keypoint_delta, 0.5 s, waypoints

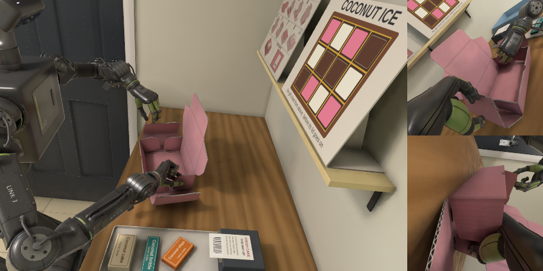R -20 658 770, 79 51 33, -32 -10 94, 0, tips 13 35 125, 23 48 123, 6 47 122, -10 43 56, -22 42 51. L -164 540 1003, 26 96 -4, -83 25 50, 31, tips 15 -24 125, 24 -70 125, 7 -70 125, -10 -40 66, -21 -39 60. Base. Camera 706, 5 51 86, 100 -10 0

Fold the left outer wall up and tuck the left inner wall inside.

R501510499503498496500497504t507532486i498494497m498484489r500500500l501500501 L496512400452500493469516547t500500500i500500501m500500500r500500500l500500500
